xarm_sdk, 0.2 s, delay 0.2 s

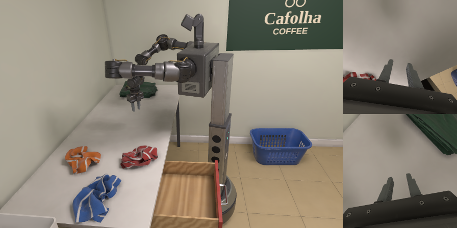R 661 -156 981, 36 -9 -93, -24 -97 0, 34. L 447 201 991, 7 -3 -100, -43 -90 0, 35. Base. Camera -411 1481 1723, 37 -81 -46, -92 -39 -4
right.set_servo_cartesian([661.0, -156.3, 980.8, -179.8, -22.0, -14.0])
right.set_gripper_position(259)
left.set_servo_cartesian([447.0, 201.3, 991.4, -180.0, -4.7, -25.4])
left.set_gripper_position(268)
base.move(0.0, 0.0, 0.0)

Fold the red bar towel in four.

right.set_servo_cartesian([661.1, -154.6, 981.0, -179.8, -22.0, -14.0])
left.set_servo_cartesian([446.8, 201.8, 991.5, -180.0, -4.8, -25.4])
base.move(0.1, 0.0, 13.7)
